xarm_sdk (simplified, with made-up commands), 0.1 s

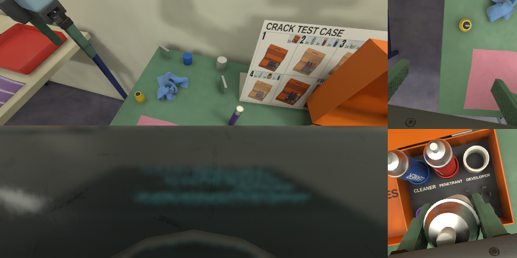R 102 -735 221, 37 -11 -92, -28 -96 1, 52. L 464 320 300, 7 -4 -100, -42 -91 0, 110. Base. Head 0 66. Camera 127 0 520, 41 0 -91, 0 -100 0
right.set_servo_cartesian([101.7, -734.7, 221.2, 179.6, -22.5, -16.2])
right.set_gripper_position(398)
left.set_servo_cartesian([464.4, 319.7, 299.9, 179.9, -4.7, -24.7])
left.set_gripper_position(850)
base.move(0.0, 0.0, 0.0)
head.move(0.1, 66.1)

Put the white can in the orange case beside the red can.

right.set_servo_cartesian([116.8, -757.7, 219.3, 179.6, -22.4, -16.2])
right.set_gripper_position(321)
left.set_servo_cartesian([464.7, 319.4, 299.8, 179.9, -4.6, -24.7])
base.move(-0.1, 0.0, 0.0)
head.move(0.2, 65.9)
